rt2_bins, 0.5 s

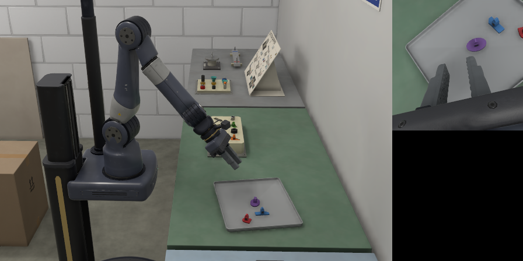R 478 -115 130, 66 -17 -73, -28 -96 -2, 27. Base. Camera 399 -1549 930, -4 90 -43, 100 4 0

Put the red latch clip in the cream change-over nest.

0 131 39 103 132 151 110 193 128 128 128
